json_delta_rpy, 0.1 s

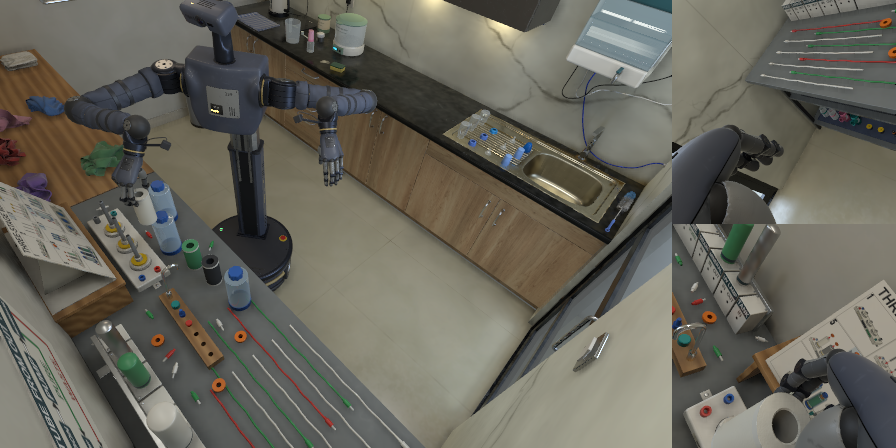R 569 -152 1173, -1 0 -100, 99 -16 -1, 50, tips 15 14 124, 24 79 125, 6 79 125, -10 42 56, -22 42 51. L 360 429 1211, 0 0 -100, -94 -34 0, 96, tips 15 12 123, 21 -106 124, 4 -106 125, -13 -107 122, -28 -104 102. Base. Camera 1395 481 2079, -67 1 -74, -10 99 11

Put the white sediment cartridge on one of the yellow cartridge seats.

{"right": {"position": {"x": 14.1, "y": -12.9, "z": -0.9}, "grip": 0.37}}
